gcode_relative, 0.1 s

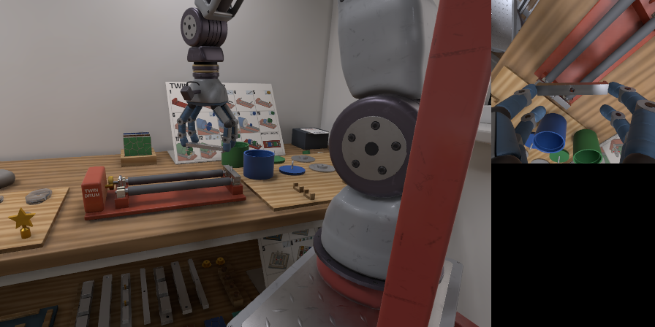R 711 -69 136, 1 -5 -100, 96 29 -1, 96, tips 18 -57 147, 18 55 146, -18 48 147, -18 -50 147. Base. Camera 205 420 290, 60 -75 -28, -78 -63 3

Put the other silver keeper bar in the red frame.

G91 G1 X13.8 Y25.9 Z-1.7 A-0.2 B0.0 C-7.3 S80.6
